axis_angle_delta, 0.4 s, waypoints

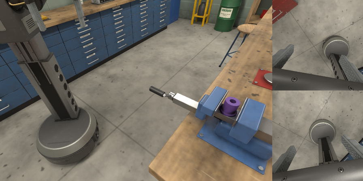R 386 13 1297, 0 0 -100, 0 -100 0, 110. L 410 483 1253, 0 0 -100, 0 -100 0, 110. Camera 896 681 1390, -75 1 -66, 7 100 -6

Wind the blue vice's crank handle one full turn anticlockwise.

right position: 0.0 0.0 0.0
left position: 0.1 0.9 -0.8; rotation: 0.08 -0.40 0.91 1.7; gripper: 10.2
